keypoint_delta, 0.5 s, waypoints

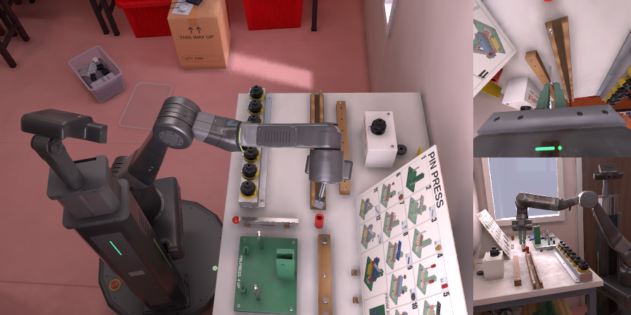R 141 1049 667, 15 84 53, -96 1 26, 9. Base. Camera 1155, -9 82 56, 99 11 0

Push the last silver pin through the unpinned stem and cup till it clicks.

R432478542447536427463535402 B500500500
